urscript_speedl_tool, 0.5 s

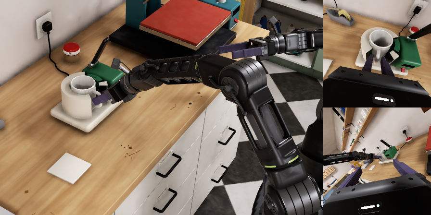R 288 979 1505, -96 7 -28, -22 43 88, 110. L -128 1085 1358, -62 69 37, 51 0 86, 27. Camera 2062, 4 63 77, 100 -6 0

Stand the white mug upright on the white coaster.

speedl(in_tool([0.000, 0.000, 0.000, 0.00, 0.00, 0.00]), a=5) # right
rq_move(0) # right
speedl(in_tool([0.000, 0.001, 0.009, 0.00, 0.00, 0.00]), a=5) # left
rq_move(255) # left
